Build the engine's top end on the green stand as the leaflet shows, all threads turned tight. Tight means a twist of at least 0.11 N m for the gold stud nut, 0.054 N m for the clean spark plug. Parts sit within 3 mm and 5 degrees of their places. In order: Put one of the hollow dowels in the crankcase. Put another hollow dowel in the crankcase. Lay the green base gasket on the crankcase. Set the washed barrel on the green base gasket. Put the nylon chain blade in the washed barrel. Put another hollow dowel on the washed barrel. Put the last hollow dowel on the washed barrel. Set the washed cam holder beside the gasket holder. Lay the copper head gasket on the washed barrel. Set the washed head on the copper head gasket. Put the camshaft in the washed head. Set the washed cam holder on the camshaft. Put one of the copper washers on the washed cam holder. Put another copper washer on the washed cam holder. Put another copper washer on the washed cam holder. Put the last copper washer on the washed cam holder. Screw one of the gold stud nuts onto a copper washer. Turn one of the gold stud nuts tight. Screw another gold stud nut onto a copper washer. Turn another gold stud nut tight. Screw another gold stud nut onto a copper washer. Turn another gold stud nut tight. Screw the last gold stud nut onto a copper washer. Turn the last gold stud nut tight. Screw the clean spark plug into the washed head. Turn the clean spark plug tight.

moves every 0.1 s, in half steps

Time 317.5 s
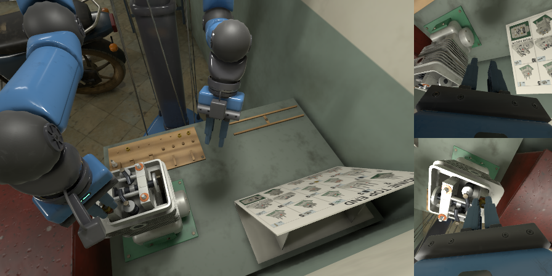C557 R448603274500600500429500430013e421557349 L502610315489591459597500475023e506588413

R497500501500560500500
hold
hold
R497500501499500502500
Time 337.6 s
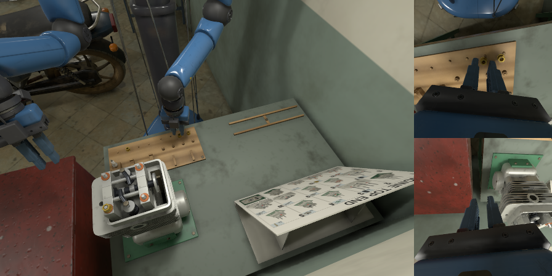C557 R405610301522591464585500552020e397587396 L469670364500600500600500498020e506589432

L500510500500480500500
L500510500500482500500
L500512500500486500500
L500516500500492500500
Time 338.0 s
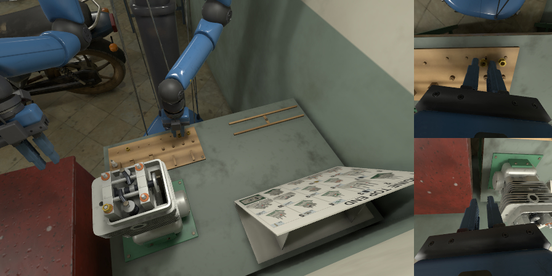C557 R405610301522591464585500552020e397587396 L469673364500600500599500512020e506589431

L500516500
L500510500
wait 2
L500498500500500500488
hold
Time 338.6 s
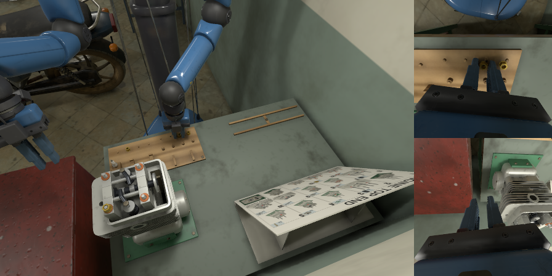C557 R405610301522591464585500552020e397587396 L469675364500600500599500513020e505589430

hold
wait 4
L500500500500500500495
hold
hold
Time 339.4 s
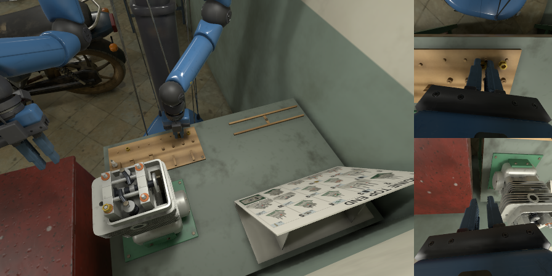C557 R405610301522591464585500552020e397587396 L470675364500600500599500513012e505589430

L500486500
L500470500
L498460495500496500500
L495456485500488500500
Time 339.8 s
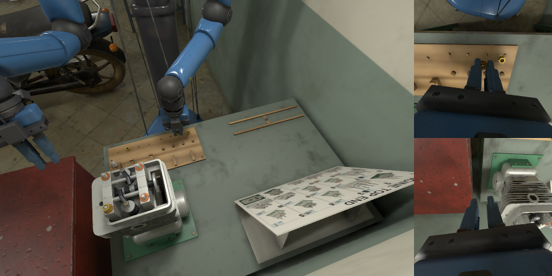C557 R405610301522591464585500552020e397587396 L469668363500600500599500516012e506589432

L491450470500480500500
L486446460500472500500
L483442452500468500500
L484440450501466503500
